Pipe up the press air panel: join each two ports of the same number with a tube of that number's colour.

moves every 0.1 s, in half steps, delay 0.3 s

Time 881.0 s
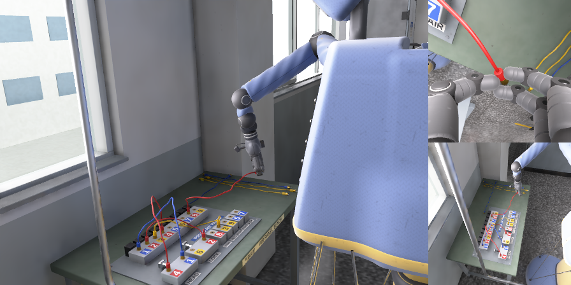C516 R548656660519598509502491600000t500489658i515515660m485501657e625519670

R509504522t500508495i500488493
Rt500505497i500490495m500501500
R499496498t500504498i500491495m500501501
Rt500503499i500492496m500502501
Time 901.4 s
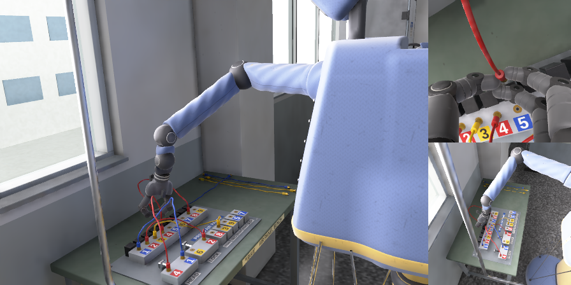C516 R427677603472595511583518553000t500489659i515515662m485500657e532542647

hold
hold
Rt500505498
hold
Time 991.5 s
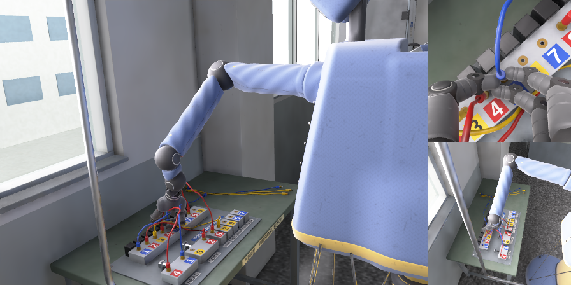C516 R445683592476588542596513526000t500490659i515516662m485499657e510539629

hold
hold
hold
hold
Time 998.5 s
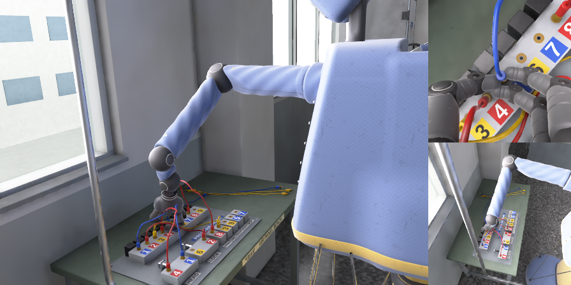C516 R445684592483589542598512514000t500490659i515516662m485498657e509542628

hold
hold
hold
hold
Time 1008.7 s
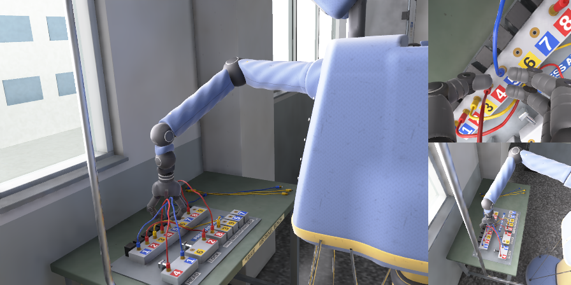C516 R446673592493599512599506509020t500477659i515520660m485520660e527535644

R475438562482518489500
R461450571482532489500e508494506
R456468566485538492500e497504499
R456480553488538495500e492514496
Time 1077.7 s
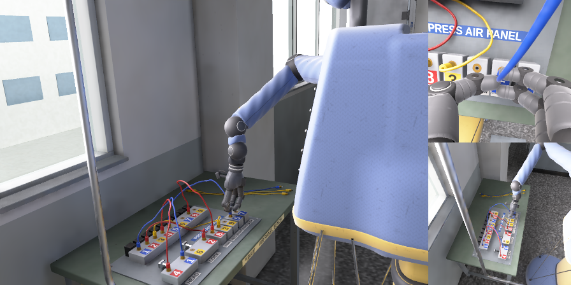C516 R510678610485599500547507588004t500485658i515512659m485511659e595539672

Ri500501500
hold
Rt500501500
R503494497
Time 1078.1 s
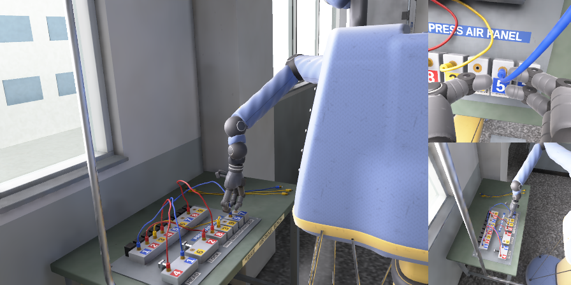C516 R510678610485599500547507588021t500477659i515521660m485520660e595539672

R513482496
R528466496e547504504
R549444497e580504507
R565424499499502498500
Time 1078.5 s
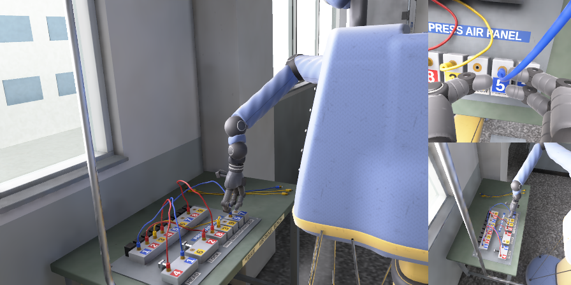C516 R511677610485599500547507588020t500478658i515521660m485520660e597538672

R572414509499504490500
R580420523499508477500
R585442545499514463500e529464499
R588466567496518455500
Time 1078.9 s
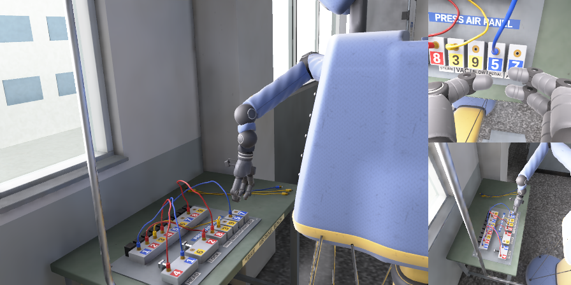C516 R525662612488599500548506588020t500478658i515521660m485520660e615535673

R583490585496516459500
R579512593497512470500e539504498
R574524596500508479500e547508496
R570532596500504487500e553514494
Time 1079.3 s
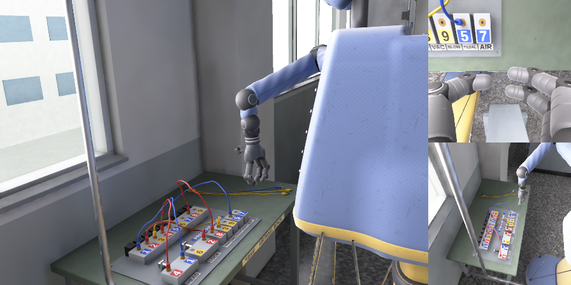C516 R544654626514599497558494581020t500478658i515521660m485520660e623531672

R566536597501504489500
R562534598501504491500
R564540599502502493500
R564536599502502493500
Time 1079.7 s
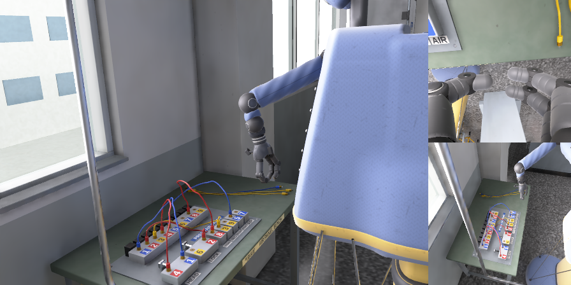C516 R559660648525597494561489579020t500478658i515521660m485520660e635533671

R561540596501502491500e513508496
R557548589500502487500
R542560569495502478500
R529570546492500469500e374520518
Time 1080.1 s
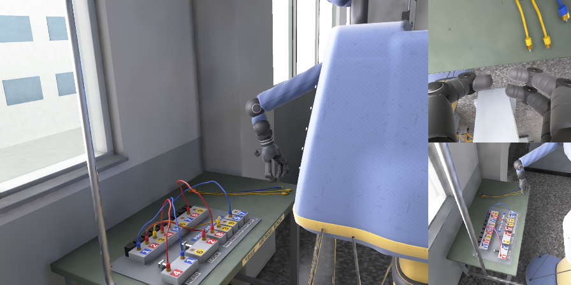C516 R573670670530595492562487578020t500478658i515521660m485520660e642536669

R515562529493498471500e362518516
R507542515497498478500e395518505
R506520505
R506502498501500497500
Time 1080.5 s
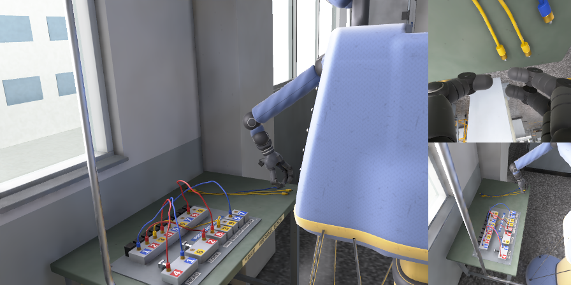C516 R580684681548587486559480578020t500478658i515521660m485520660e621539672

hold
hold
R496514501503500497500
R494528502505500496500
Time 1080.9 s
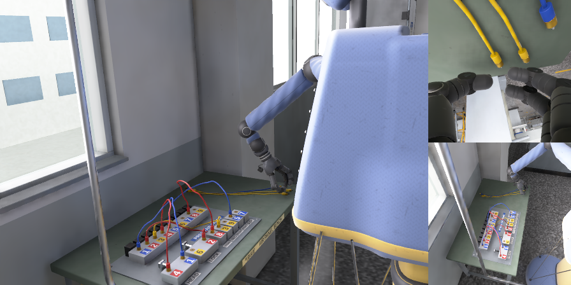C516 R581686682552584486558477578020t500478658i515521660m485520660e615541673

R494528502
R497524499504500501500
R501518497
R501512497
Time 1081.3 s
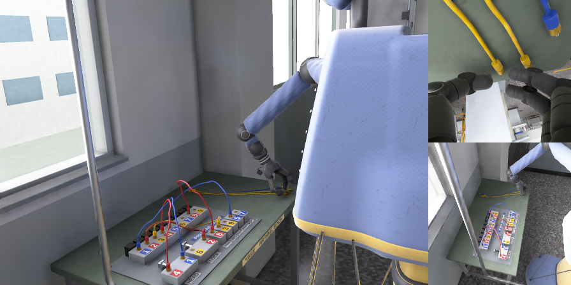C516 R580692683554584488557475578020t500478658i515521660m485520660e610543673

hold
R502506499
R502506499501500497500t500498502
hold
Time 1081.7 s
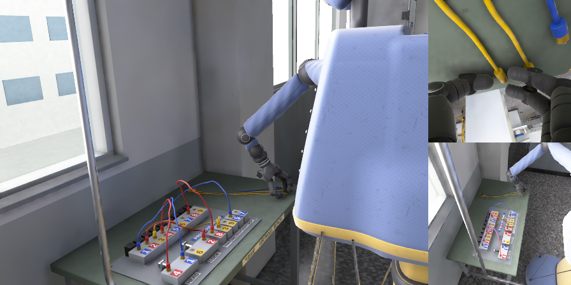C516 R580694682552584488558475578019t500479657i515521660m485520660e610545673

Rt500502502i500496500m500496500
Rt500504501i500495500m500495500
Rt500504501i500495500m500495500
Rt500504500i500495500m500495500
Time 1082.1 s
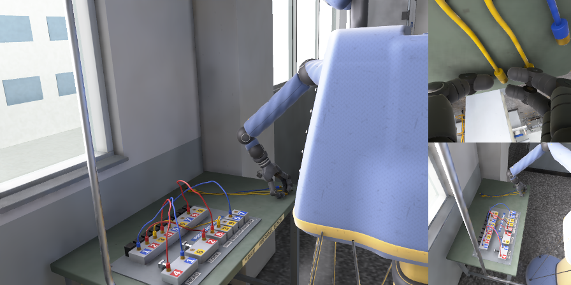C516 R580694682552584488557476578018t500480658i515520660m485520660e610545673

Rt500503500i500495500m500495500
Rt500503500i500495500m500495499
Rt500503500m500495499
Rt500504501i500495501m500495500
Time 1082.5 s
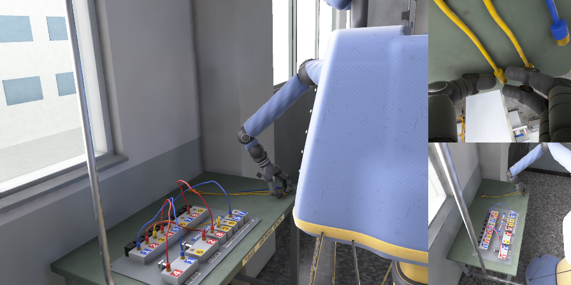C516 R580694683552584488558475578008t500484658i515516660m485513660e610545673

Rt500501500
Rt500506496i500494498m500495497
Rt500514489i500487493m500490492
Rt500520484i500481489m500486489
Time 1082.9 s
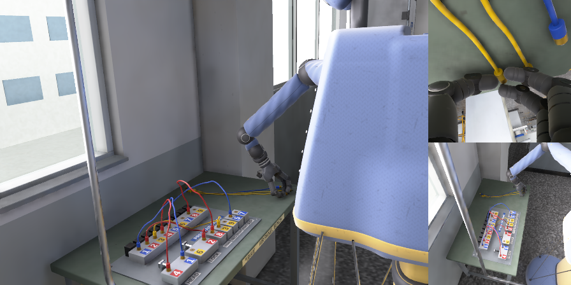C516 R580694683553584489558474577002t500487659i515515660m485508660e610545673

Rt500518487m500490494
Rt500518488i500480490m500490495
hold
Ri500479490
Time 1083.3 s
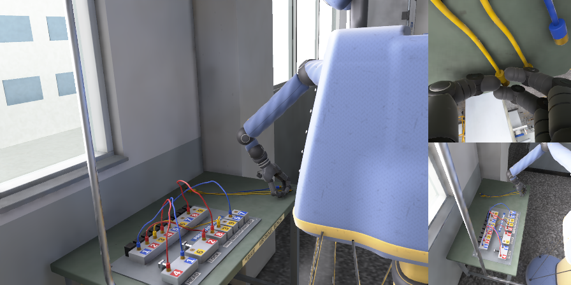C516 R580695683553584489558473577000t500490656i515515658m485501655e609545673

hold
R501500497t500516489i500481491m500492495
R501486496499500503500t500513492i500483493m500495497
R497468497499500504500t500511493i500485494m500496498
R488438495502500512500t500509494i500487494m500498498
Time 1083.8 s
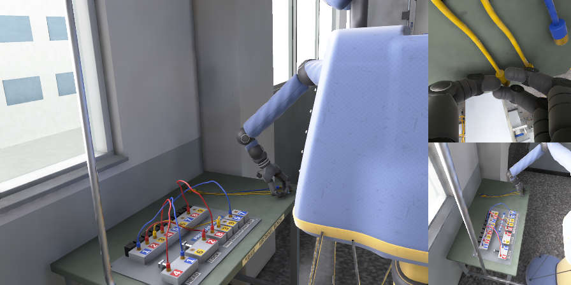C516 R580695683553584489558473577000t500491656i515516659m485500655e609545673

R477414493503500522500t500506496i500490496m500500499
R468396485505502530500t500503498i500492497m500503501
R457392476505504530500m500502501
R440400462505506524500t500505497i500491496e558472490
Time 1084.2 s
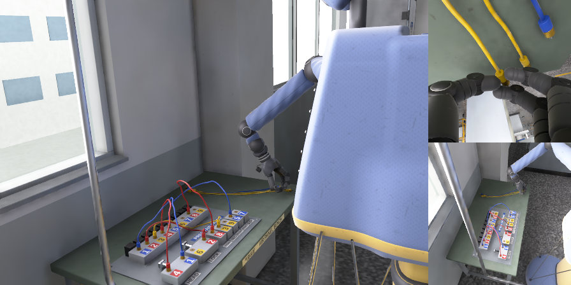C516 R577683683544589491560478577000t500490657i515515660m485501656e623539672

R423414448503510518500t500506496i500490495m500499499e518474497
R413426437502512514500t500507496i500489495m500498499e490478501
R413434429501512510500t500508495m500497499e472478504
R412434425501514510500i500489494m500498499
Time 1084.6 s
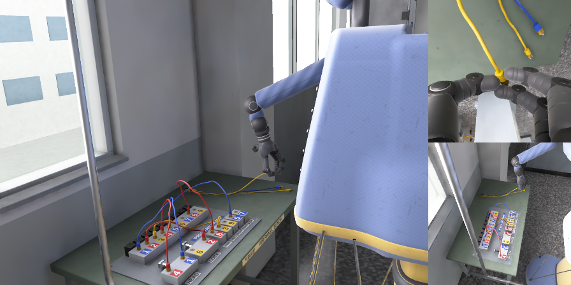C516 R563661675525597494567487573000t500489658i515515660m485503657e639532670

R414434424503514510500
R413432422503514510500
R412434425503514510500e444470503
R410436425503514510500e440466502
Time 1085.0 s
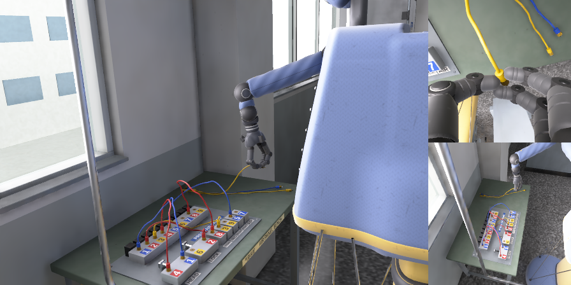C516 R544647659517598494575491566000t500489658i515515660m485502656e631527671

R410436425503514510500e435470501
R405442431503514510500t500506496i500490495e430470499
R400450435503516510500t500507495i500489494e421466495
R396458440504516511500e412450487
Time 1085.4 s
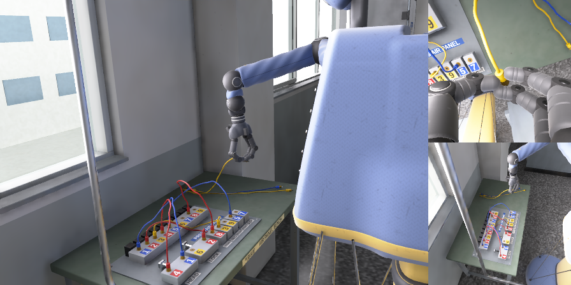C516 R523633643509600497582494557000t500489658i515515660m485502656e617520671

R387464447506516513500t500506497i500490495m500500499e405448483
R383476455508518512500t500507496i500489495m500499500e400472481
R379484462508520512500i500489494m500499499e399486479
R375492470508520512500t500508495i500488494m500497499e396494476
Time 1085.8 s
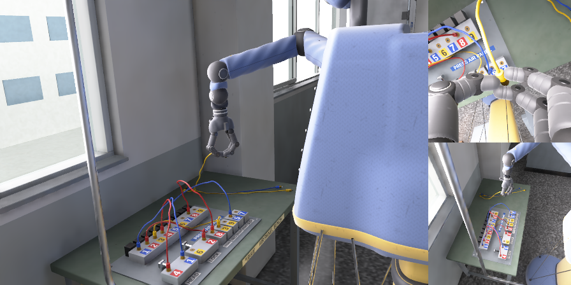C516 R499624630501600500589499546000t500489658i515515660m485502656e595509669

R375498474510518512500e394498470
R374506472510518512500e391504465
R375512470510516512500e391508460
R381524466510512512500e392516456
